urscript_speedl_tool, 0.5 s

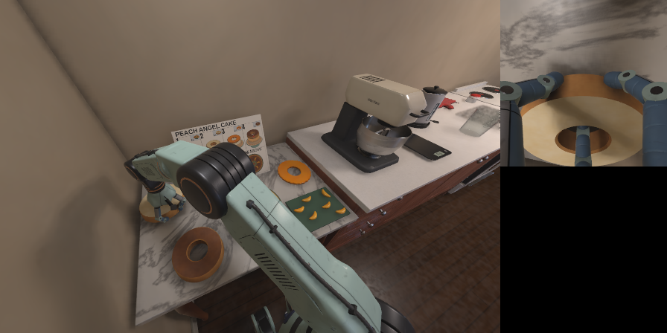R -322 601 365, 0 100 0, -95 0 -32, 55, tips 0 -34 146, 29 17 146, -34 19 147. Base. Camera 650, 0 69 72, 100 0 0

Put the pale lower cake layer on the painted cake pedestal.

speedl(in_tool([0.094, -0.186, -0.095, 0.00, 0.00, 0.03]), a=5)
rq_move(183)
set_thumb([0.000, 0.000, 0.000])
set_index([0.000, 0.000, 0.000])
set_middle([0.000, 0.000, 0.000])
set_base([0.000, 0.000, 0.000])
